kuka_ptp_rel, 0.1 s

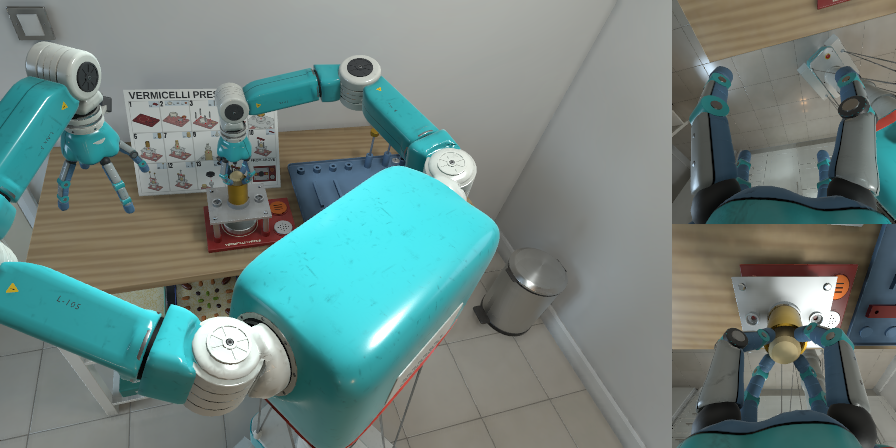R joints 93 38 -87 81 -80 79 47, 515 -121 198, 1 0 -100, -98 -22 -1, 33, tips 0 -22 123, 24 0 123, 0 25 123, -24 0 123. L joints 98 57 -60 93 -72 109 -28, 449 207 410, 0 0 -100, 0 -100 0, 126, tips 0 73 123, 73 0 123, 0 -73 123, -73 0 123. Torso joints 483. Base. Camera -186 401 973, 39 -56 -73, -73 -67 12

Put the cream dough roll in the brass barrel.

R: GRIP(32.0)
R: SET_thumb({thumb_x 0.0, thumb_y -1.5, thumb_z 0.1})
R: SET_index({index_x 1.6, index_y 0.0, index_z 0.0})
R: SET_middle({middle_x 0.0, middle_y 2.0, middle_z 0.1})
R: SET_ring({ring_x -2.2, ring_y 0.0, ring_z 0.5})
